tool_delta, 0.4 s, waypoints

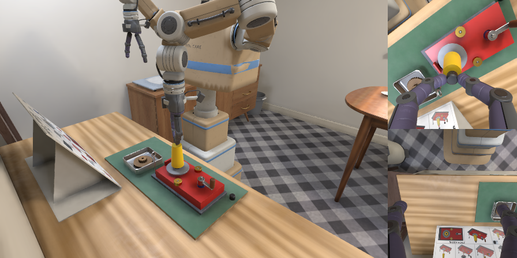R -252 184 1021, 0 100 0, 68 0 -73, 126, tips 0 -74 146, 0 74 147. L -55 349 607, 0 100 0, 25 0 -97, 13, tips 0 15 146, 0 -15 147. Base. Camera 522, 0 47 88, 100 0 0

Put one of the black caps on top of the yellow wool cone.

R500500500500500500500i500500500 L500501508500500500487t500493497i500511496 B500500500
